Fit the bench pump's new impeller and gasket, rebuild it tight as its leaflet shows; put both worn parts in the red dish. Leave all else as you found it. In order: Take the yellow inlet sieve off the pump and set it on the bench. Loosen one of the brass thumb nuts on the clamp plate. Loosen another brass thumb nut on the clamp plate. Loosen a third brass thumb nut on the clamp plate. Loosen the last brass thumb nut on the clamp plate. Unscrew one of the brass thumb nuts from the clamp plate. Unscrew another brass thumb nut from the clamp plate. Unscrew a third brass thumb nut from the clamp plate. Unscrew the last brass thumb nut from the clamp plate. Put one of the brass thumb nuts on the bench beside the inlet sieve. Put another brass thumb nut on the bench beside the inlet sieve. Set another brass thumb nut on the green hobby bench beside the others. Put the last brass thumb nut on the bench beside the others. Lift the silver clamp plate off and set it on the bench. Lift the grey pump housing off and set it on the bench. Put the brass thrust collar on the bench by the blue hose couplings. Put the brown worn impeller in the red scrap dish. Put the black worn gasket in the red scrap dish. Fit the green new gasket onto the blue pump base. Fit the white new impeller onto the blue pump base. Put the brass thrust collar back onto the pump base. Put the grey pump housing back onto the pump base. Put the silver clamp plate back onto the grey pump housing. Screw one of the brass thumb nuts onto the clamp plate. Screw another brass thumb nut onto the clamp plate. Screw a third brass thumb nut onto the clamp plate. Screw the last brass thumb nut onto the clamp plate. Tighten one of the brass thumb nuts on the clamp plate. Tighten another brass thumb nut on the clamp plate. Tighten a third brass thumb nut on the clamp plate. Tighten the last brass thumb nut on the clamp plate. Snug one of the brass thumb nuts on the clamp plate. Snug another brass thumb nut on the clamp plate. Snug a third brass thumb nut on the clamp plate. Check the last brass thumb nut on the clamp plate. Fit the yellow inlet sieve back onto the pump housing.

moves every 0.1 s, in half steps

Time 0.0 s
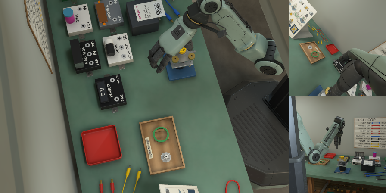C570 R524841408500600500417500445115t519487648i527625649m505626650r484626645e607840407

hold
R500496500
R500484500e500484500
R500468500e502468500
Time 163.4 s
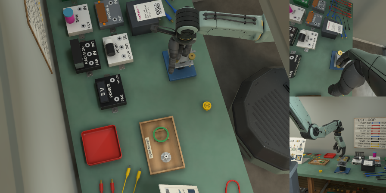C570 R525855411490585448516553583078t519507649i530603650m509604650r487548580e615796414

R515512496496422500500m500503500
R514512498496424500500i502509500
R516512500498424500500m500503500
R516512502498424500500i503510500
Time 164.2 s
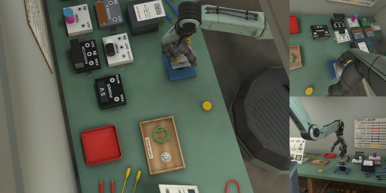C570 R533855414544585470431553549079t519507649i531604650m508606650r487548580e617797416

R511514509498422498500i503511500
R511514511498422496500
R509514511498420496500i503512499m499501500
R507516513498420496500
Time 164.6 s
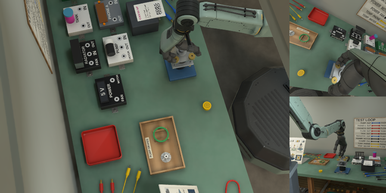C570 R534855418553585500415553502080t519507649i531604651m508607650r487548580e615796417

R504516515498420496500i502512498
R502514514501420494500i502513498
R502514514501418494500m500499500
R500514514501418494500
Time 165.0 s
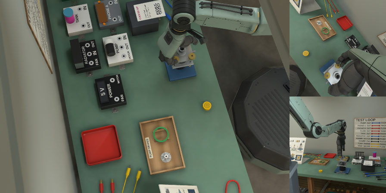C570 R533855422543585530429553453081t519507649i531606649m508607650r487548580e612794418

R496514514503418494500m501499500
R495516511502418496500
R493516509502420496500i502510500
R493516509504420496500i502510500
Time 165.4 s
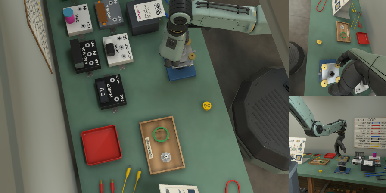C570 R530855425518585549468553421081t519507649i531607649m508606650r487548580e610792418

R491516509504418496500
R489516507504418496500
R487518505506418497500i502509499
R488518503506420497500i502508499
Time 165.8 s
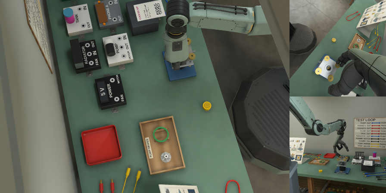C570 R526854426490585552513553416081t519507649i531608650m508606650r487548580e608791417

R488518501506420499500
R486518498506418501500i502507500
R486518498506418501500i501507500
R488518497506418501500i501506500
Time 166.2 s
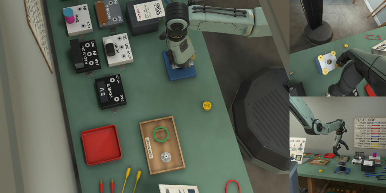C570 R522854424459585534563553444082t519507649i531608650m508606650r487548580e607790415

R489518493504420502500
R489512495504442502500i502505500
R492500499506472503500
R496496502i502504500
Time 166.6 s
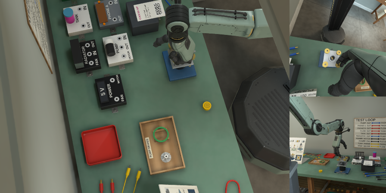C570 R519854422449585516581553474083t519507649i531610650m508606650r487548580e608791415

Ri501502500
Ri499496500
Ri499494500
hold
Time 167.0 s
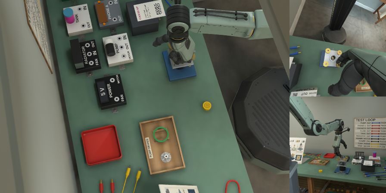C570 R519853422448584516580554476082t519506649i531608650m508606650r487548580e608791414

hold
hold
hold
hold
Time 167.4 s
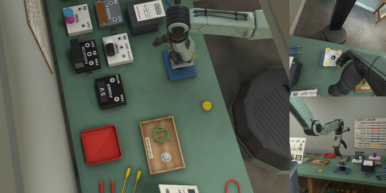C570 R519854422448584516580555476081t519506649i531606650m508606650r487548580e609791414

hold
hold
R503502506500534500500
R509502511498568500500
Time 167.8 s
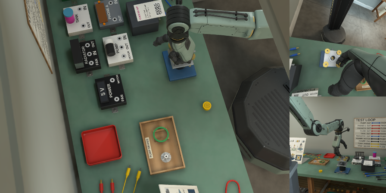C570 R519854422449584518579555473081t519506649i531606650m508606650r487548580e608791414

R511502513498578500500
R511500511500580500500
R513500508500580500500
R515500506500578500500
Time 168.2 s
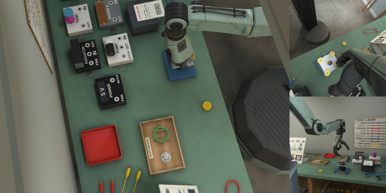C570 R523854426472584546544554429081t519506649i531606650m508606650r487548580e607790416

R516500504500578500500
R516500502500578500500
R516500500500578500500
R515500496500578500500
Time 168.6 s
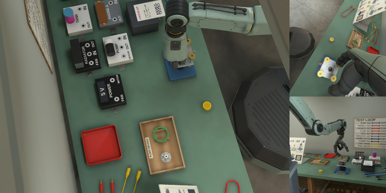C570 R528854427504584554495555416081t519506649i531606650m508606650r487548580e608791417

R515500494500578502500
R515500494500578502500
R513500491500578500500
R509500489500578500500
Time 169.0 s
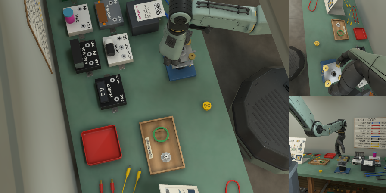C570 R533854425534584543448554434081t519506649i531606650m508606650r487548580e611793418

R510500487500578500500
R508500485500578500500
R506500485500578500500
R502500484500578500500
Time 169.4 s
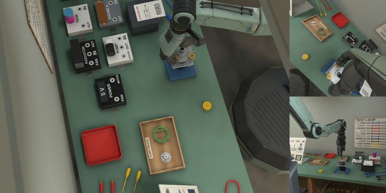C570 R535854421552584516420554476081t519506649i531606650m508606650r487548580e614795418

R500500484500576500500
R500500484500574500500
R496500485500576500500
R491500487500576500500
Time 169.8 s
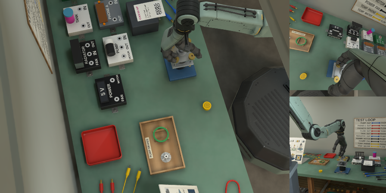C570 R535854416552584483420554525081t519506649i531606650m508606650r487548580e616797417

R491500487500576500500
R491500489500574500500
R489500491500574500500
R487500490500574500500
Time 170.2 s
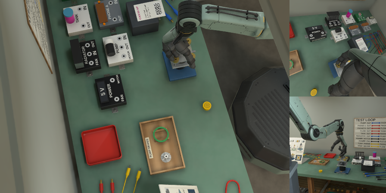C570 R532854412534584457447554565081t519506649i531606650m508606650r487548580e617798416

R487500492500572500500
R486500496500572498500
R486500498500574498500
R484500500500574500500
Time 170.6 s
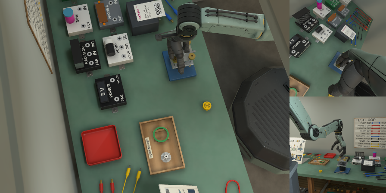C570 R527854411506584446491555583081t519506649i531606650m508606650r487548580e617797415

R485500504500572500500
R487500505500572500500
R487500505500574500500
R487500509500576500500
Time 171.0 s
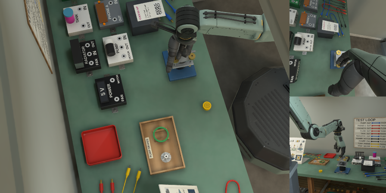C570 R523854412475584451537555575081t519506649i531606650m508606650r487548580e615796414

R489500511500576500500
R491500511500574500500
R492500513500574498500
R494500515500576498500
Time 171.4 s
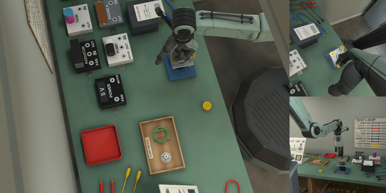C570 R520854415453584473573555542081t519506649i531606650m508606650r487548580e612794414

R494502513500564500500
R499512506500532500500
R502516500500496500500
R503514492500458500500i500501500
